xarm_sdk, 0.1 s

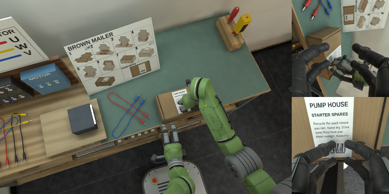R 473 -109 93, 0 0 -100, 1 -100 0, 14, tips 18 -15 146, 18 15 147, -18 15 147, -18 -15 147. L 376 33 178, 88 -12 -47, 46 -6 88, 40, tips 18 28 147, 18 -28 147, -18 -28 146, -18 28 147. Base. Camera 259 161 1092, 30 -8 -95, -26 -97 0
right.set_servo_cartesian([473.5, -109.4, 93.4, -179.9, -0.3, 0.6])
right.set_gripper_position(92)
right.move_thumb(17.9, -14.7, 146.4)
right.move_index(18.4, 14.9, 147.0)
right.move_middle(-18.4, 14.8, 146.9)
right.move_ring(-18.4, -15.5, 146.6)
left.set_servo_cartesian([375.8, 32.9, 178.1, 117.9, 0.1, 82.5])
left.set_gripper_position(268)
left.move_thumb(18.4, 28.1, 146.7)
left.move_index(18.4, -27.6, 146.8)
left.move_middle(-18.4, -27.8, 146.5)
left.move_ring(-18.4, 28.1, 146.9)
base.move(0.0, 0.0, 0.0)

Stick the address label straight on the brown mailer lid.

right.set_servo_cartesian([475.3, -109.4, 82.9, -179.9, 0.1, 0.6])
right.set_gripper_position(93)
right.move_thumb(18.0, -14.7, 146.5)
right.move_index(18.4, 14.8, 147.1)
right.move_middle(-18.4, 14.9, 146.9)
right.move_ring(-18.4, -15.6, 146.6)
left.set_servo_cartesian([377.5, 33.2, 177.3, 118.0, 0.1, 82.5])
left.set_gripper_position(269)
left.move_thumb(18.4, 28.2, 146.7)
left.move_index(18.4, -28.5, 146.8)
left.move_middle(-18.4, -28.4, 146.4)
left.move_ring(-18.4, 28.2, 146.8)
base.move(0.0, -0.1, 0.0)
